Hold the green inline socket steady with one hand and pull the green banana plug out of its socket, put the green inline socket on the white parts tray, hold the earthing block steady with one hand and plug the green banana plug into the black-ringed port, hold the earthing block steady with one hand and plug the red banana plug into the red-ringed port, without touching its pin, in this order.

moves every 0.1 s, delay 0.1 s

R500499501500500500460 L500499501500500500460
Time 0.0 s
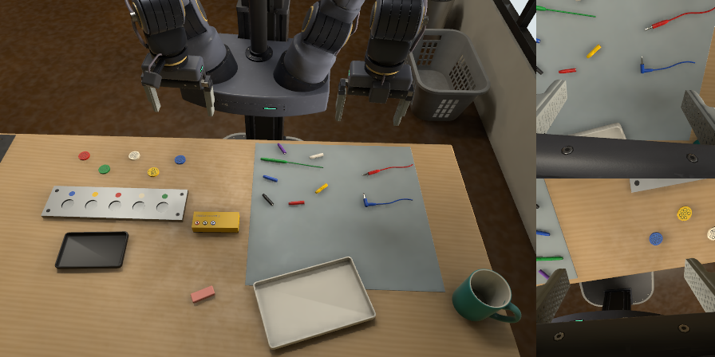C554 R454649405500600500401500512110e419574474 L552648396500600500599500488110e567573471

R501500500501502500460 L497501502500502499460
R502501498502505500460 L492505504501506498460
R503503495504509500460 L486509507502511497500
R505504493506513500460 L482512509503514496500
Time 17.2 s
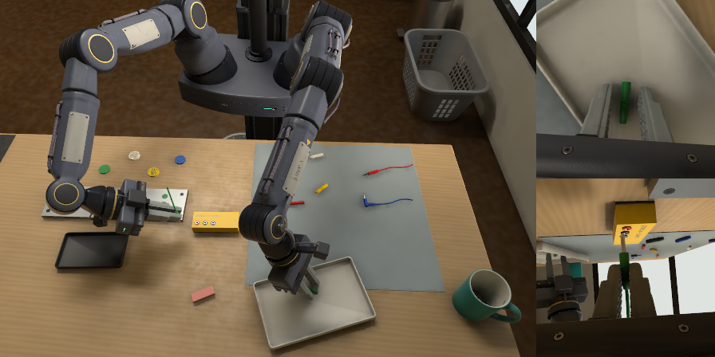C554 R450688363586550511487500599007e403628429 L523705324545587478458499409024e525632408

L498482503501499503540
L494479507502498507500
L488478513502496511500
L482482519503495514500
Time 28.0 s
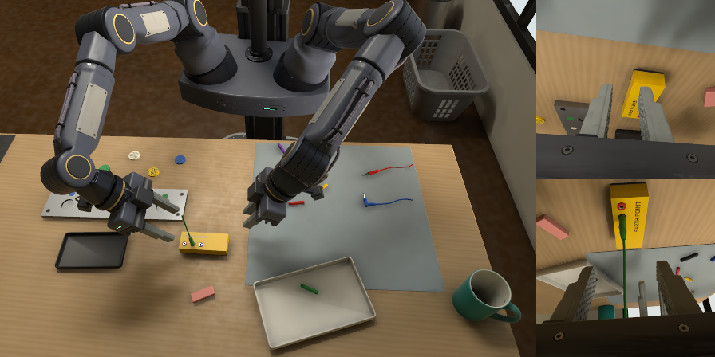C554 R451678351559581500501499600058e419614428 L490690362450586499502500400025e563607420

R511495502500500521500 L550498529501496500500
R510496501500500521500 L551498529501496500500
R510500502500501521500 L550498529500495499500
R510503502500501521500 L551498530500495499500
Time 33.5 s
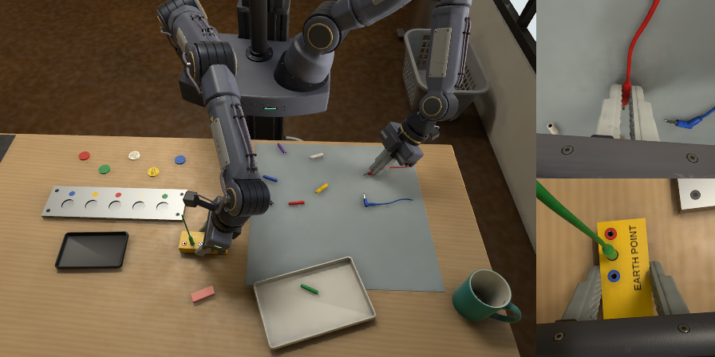C554 R460703353450586504507500600043e469631424 L570705405453587484531500405008e599594467

R499486511500492500500 L493476500506495498500
R500489516500488500500 L487478499510493497500
R500494520500485500500e501459519 L481483496512490496500
R500497524500482500500e500458522 L475489494514489495500
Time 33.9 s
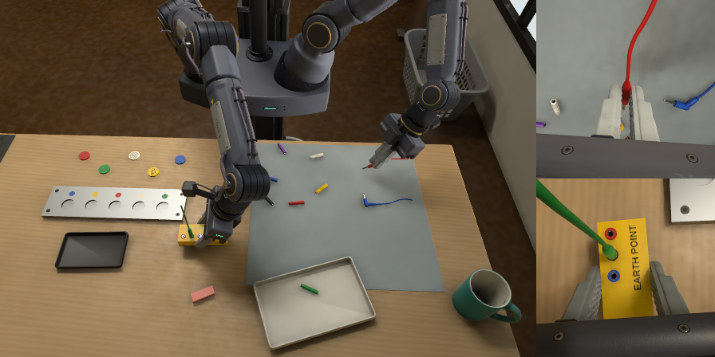C554 R460699357450586497494500600043e471616431 L567696405457590490539508408008e591587466

R500498525500481499500 L471494494515488494500
R501499525500481500500 L470497494515488494500
R501499525500481500500 L469496493514488494500
R500499526500481500500 L469496493514488495500
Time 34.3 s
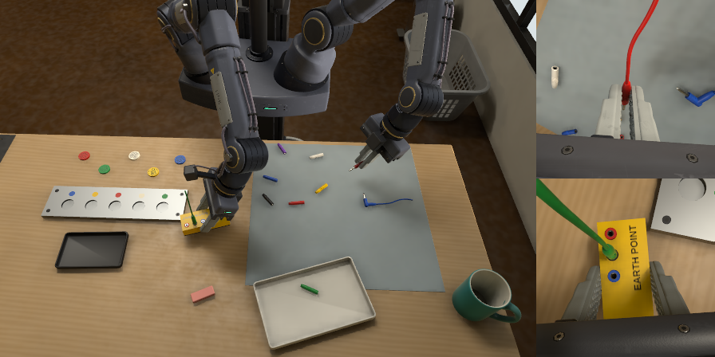C554 R460699366452586485471500596043e471604438 L557694402464593501553521418008e586586460

R500499526500480500500 L468496493514487495500
R500499525501481500500 L469496494514488495500
R501499525501481500500 L468496494515488494500
R501499525500481500500 L468496494515488494500
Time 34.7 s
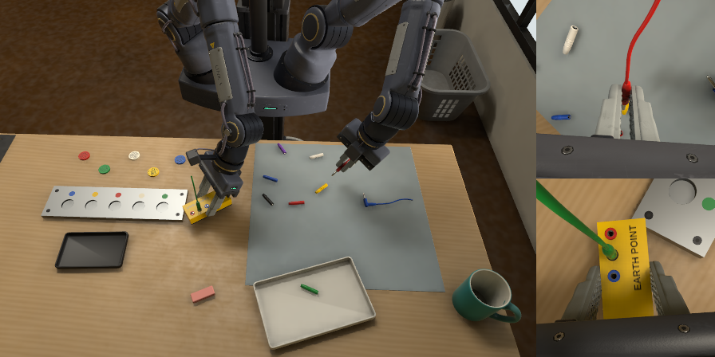C554 R461699376458586473446500584043e470594447 L544693399470594514568531433008e581588450

R502500526500481500500 L468496493515487494500
R502499526500481500500 L468495493514487495500
R501499526500481500500 L468495494514488495500
R501499525500481500500 L468495494514488495500
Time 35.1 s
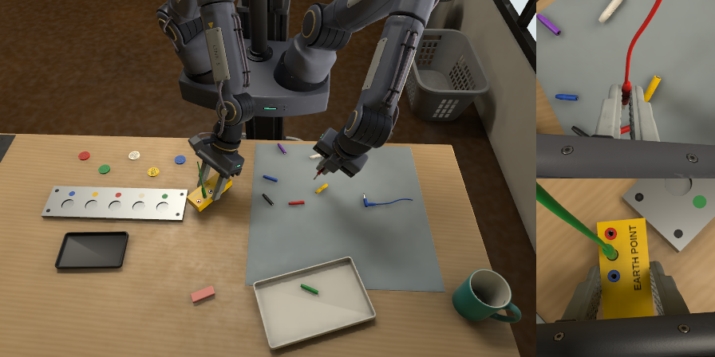C554 R462699386467586462425500566043e469586455 L532691396474592529581537454008e573592438

R501499526500481500500 L467495493514488495500
R502500526500481500500 L467495493514488495500
R502500526500481500500 L466495494514488495500
R502500525500482500500 L466495494514488495500
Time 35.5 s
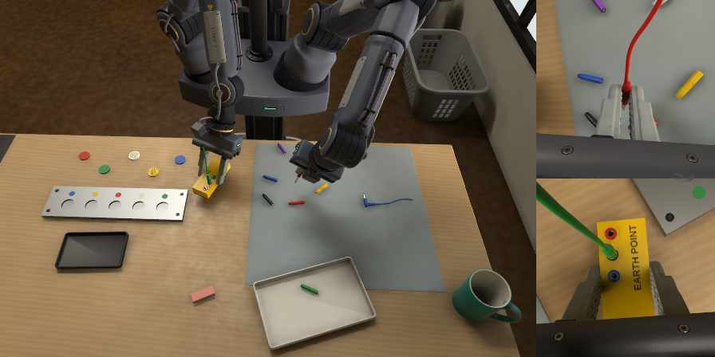C554 R463699396479586455410500543043e470581464 L518689393475587543590538476008e564597428

R502501525501482500500 L465494493515488495500
R501505522501485500500 L466494492515488495500
R501509517500489500500 L466495492514488495500
R500511511500493501500e544524512 L466495493514488495500
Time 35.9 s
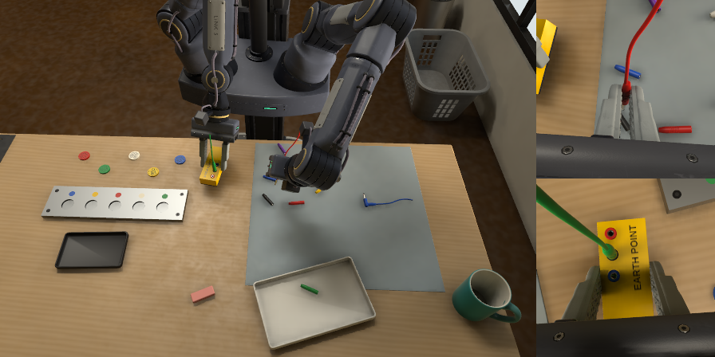C554 R464700405490587451402500520043e477581472 L505687390473578556594533499008e554605419

R500511506500496501500e535523506 L466494493514488495500
R499509503e522517500 L465494492515488495500
R499505501499500499500e511510498 L465495492514488495500
R500502501 L466495493514488495500
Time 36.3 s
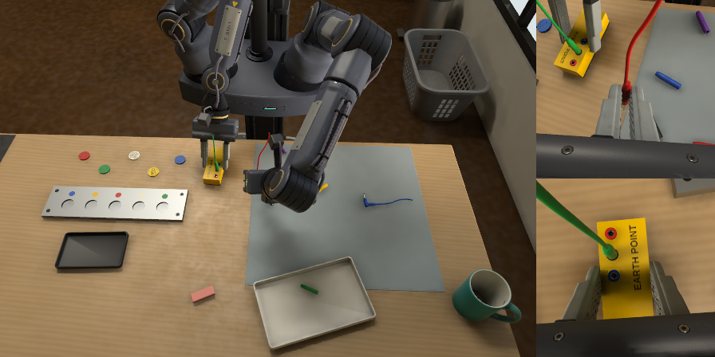C554 R464704408493587451401499513043e492589476 L491685387468568566595523522008e543614412

R500501501500500500500 L467497495514488495500
L471502498514488495500
L476507502513489495500
R499501501 L483510505511490496500
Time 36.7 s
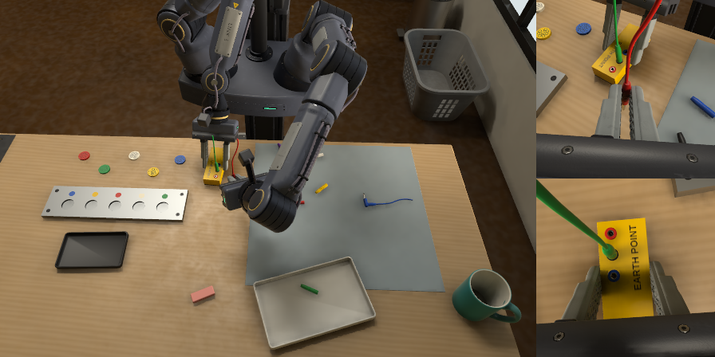C554 R464704408494586450401500513043e493590476 L478684385462557573591510540008e534625408

L489510506508493497500
L495507505504496499500
hold
hold
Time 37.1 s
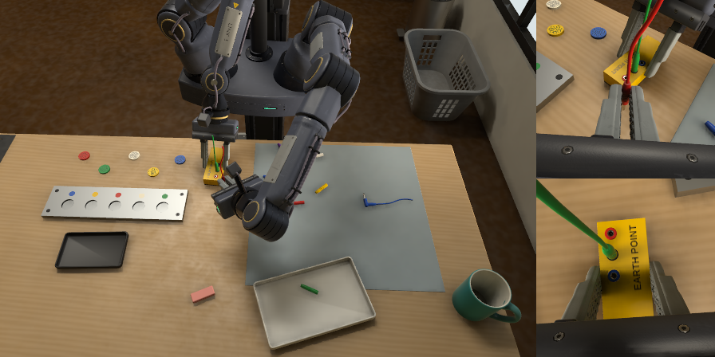C554 R464704408494586450401500513043e493590476 L472688386456550575586500550008e532630407

hold
L496500507
L491502515
L487503523
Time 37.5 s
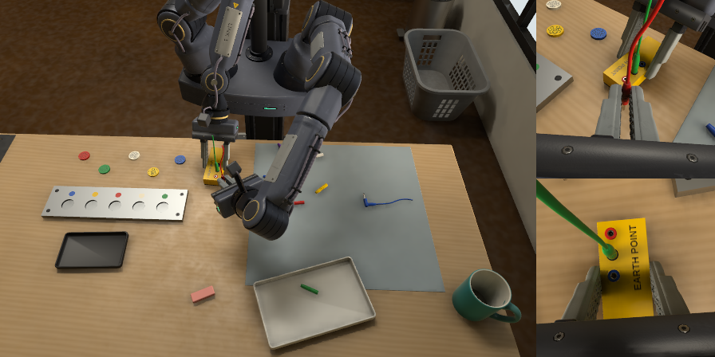C554 R464704408494586450401500513043e493590476 L472689388456550575586500551008e532630407

L486503526501500499500
L487503524
L490502518
L494501511
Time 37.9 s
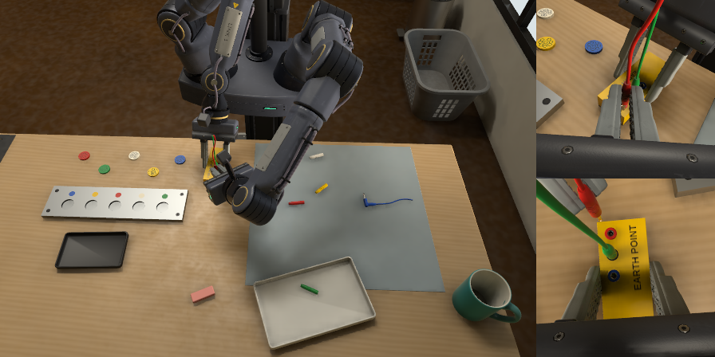C554 R464704408494586450401500513043e493590476 L467691397457549575586499550008e533624409

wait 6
L500500501
hold
hold
L500501501
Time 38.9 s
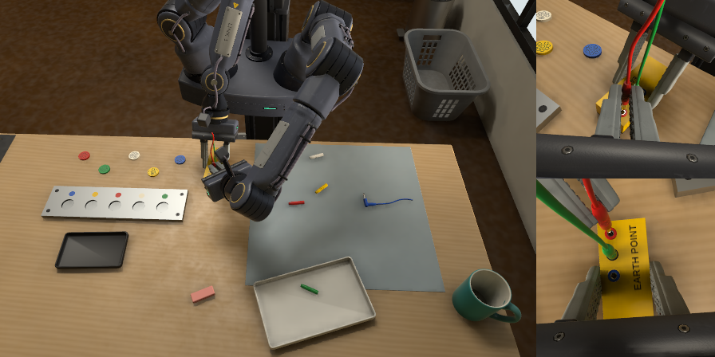C554 R464704408494586450401500513043e493590476 L466691399456549575586499550008e533623409

L500503501500500501500
L500505501
L500505501
L499504501
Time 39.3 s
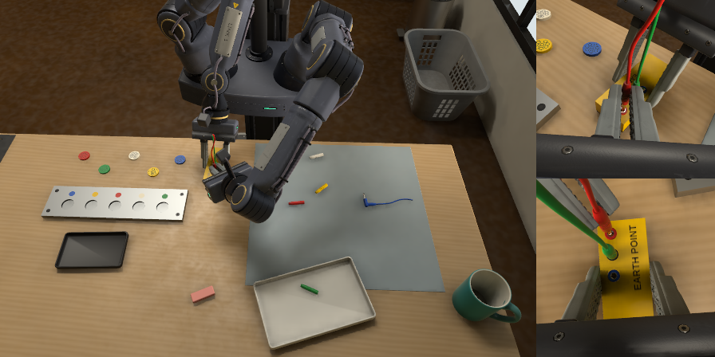C554 R464704408494586450401500513043e493590476 L466693399456549575586500550008e533624409

L500503501
L500502501
hold
hold
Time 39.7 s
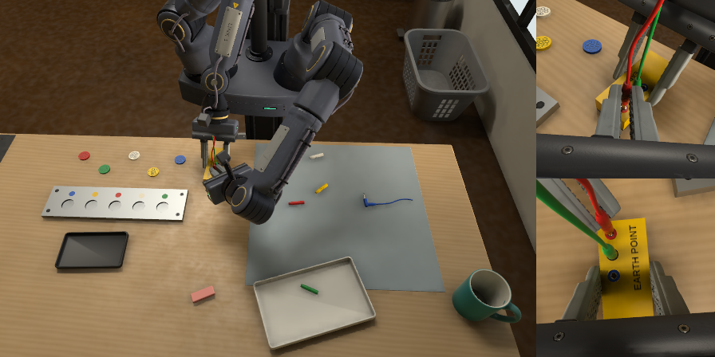C554 R464704408494586450401500512043e493590476 L466694399456549575586500551008e533625408

hold
L500502501
L500504501
L500507501
L500509501
L500509501
